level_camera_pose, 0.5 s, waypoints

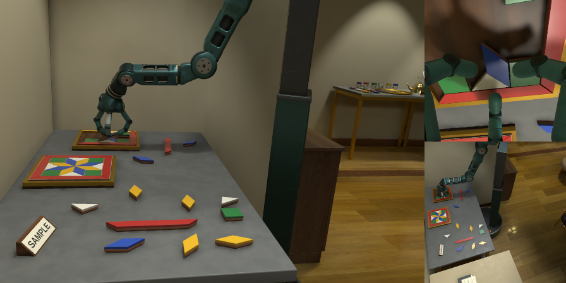R -346 382 1365, 0 100 0, 90 0 -44, 47, tips 0 -32 137, 28 16 137, -27 16 137. Base. Camera 419, 2 27 96, 100 -7 0
R413595591500600500590500456047t500500500i500500500m500500500 B500500500

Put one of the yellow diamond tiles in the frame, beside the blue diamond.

R426588578500600500596500471048i500501500m500501500
